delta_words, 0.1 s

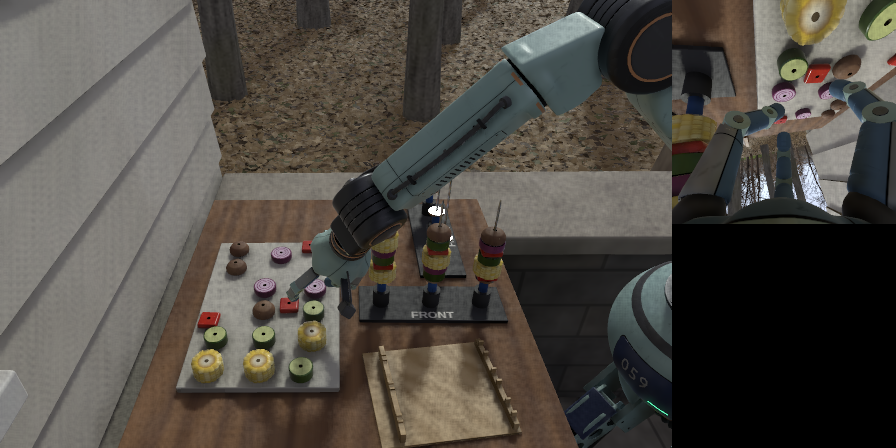R -25 570 662, -25 85 47, -87 -41 28, 55, tips 0 -8 147, 53 31 147, -33 19 147. Base. Camera 656, -1 57 82, 100 1 0

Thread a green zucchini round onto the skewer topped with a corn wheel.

R left 2 down 16 away 1 tipaway 0 open 1i500500500m500500500 B500500500
